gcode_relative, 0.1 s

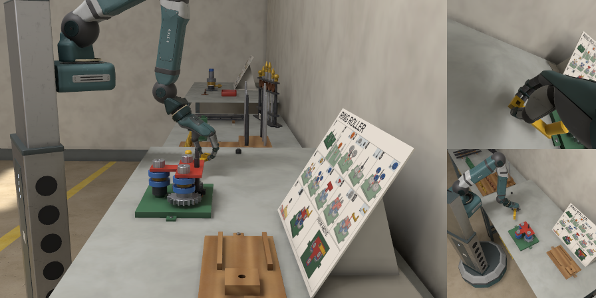R 367 -256 66, 18 11 -98, 52 -86 0, 20, tips 15 29 124, 23 64 125, 6 63 125. Base. Camera -328 -1564 437, 49 84 -23, 87 -50 1

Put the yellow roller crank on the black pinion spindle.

G91 G1 X-9.5 Y-14.2 Z14.1 A0.0 B-0.1 C-2.6 S4.7
